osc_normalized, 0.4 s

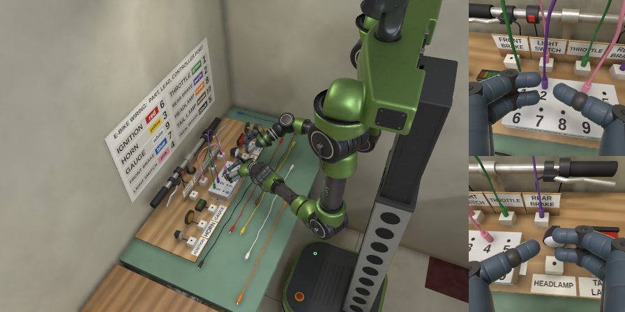R 562 -169 119, 86 7 -50, 10 -99 5, 13, tips 0 -16 129, 12 14 131, -12 15 130. L 561 18 117, 88 10 -47, 7 -99 -8, 12, tips 0 15 130, 12 -14 131, -12 -14 131. Base. Camera -37 996 1390, 34 -61 -72, -90 -43 -7

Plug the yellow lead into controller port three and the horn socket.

[0.002, 0.000, -0.001, 0.000, 0.000, 0.000, 0.80, 0.000, 0.000, 0.000, 0.000, 0.000, 0.000, 0.000, 0.000, 0.000, 0.001, -0.002, 0.002, -0.001, 0.010, -0.006, 0.81, 0.000, 0.000, 0.000, 0.000, 0.000, 0.000, 0.000, 0.000, 0.000, 0.000, 0.000, 0.000]
